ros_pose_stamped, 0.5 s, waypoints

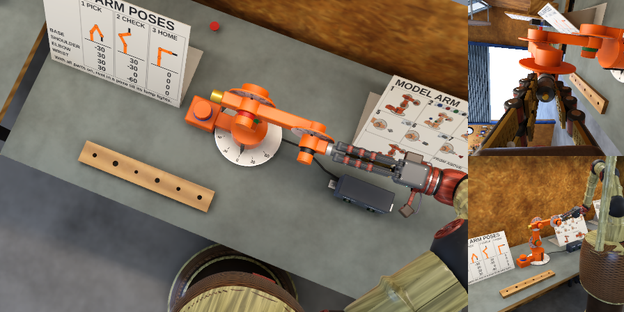R 532 -59 329, -3 98 -17, 17 -16 -97, 22. Base. Camera 264 101 1417, 16 6 -99, 37 -93 0
pose: {position: {x: 0.5320, y: -0.0593, z: 0.3291}, orientation: {x: -0.762, y: -0.074, z: -0.043, w: 0.642}}
gripper: {position: 0.0222}
base: {forward: 0.0000, left: 0.0000, turn_left: 0.000}

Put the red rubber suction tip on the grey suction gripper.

pose: {position: {x: 0.5439, y: -0.1051, z: 0.3396}, orientation: {x: -0.759, y: -0.076, z: -0.043, w: 0.645}}
gripper: {position: 0.0488}
base: {forward: 0.0002, left: -0.0008, turn_left: -0.001}
